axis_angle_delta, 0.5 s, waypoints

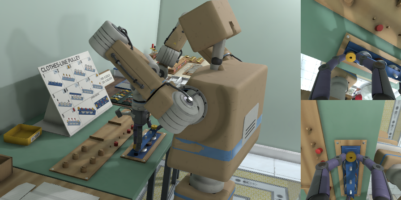R 297 -112 46, 0 0 -100, -99 -15 0, 22, tips 0 -19 145, 0 19 146. L 258 96 46, 0 0 -100, 64 -77 0, 21, tips 0 19 146, 0 -19 146. Base. Camera -325 1147 635, 44 -84 -32, -87 -49 9

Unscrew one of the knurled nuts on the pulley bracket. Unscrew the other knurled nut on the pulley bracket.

right position: 0.0 -0.1 0.1; rotation: 0.00 0.00 1.00 63.5; gripper: 0.7; thumb: 0.0 1.3 -0.6; index: 0.0 -2.0 -0.9
left position: 0.0 0.0 0.1; rotation: 0.00 0.00 1.00 64.1; gripper: 0.6; thumb: 0.0 -1.6 -0.6; index: 0.0 2.2 -0.9
base: 0.0 0.0 0.0
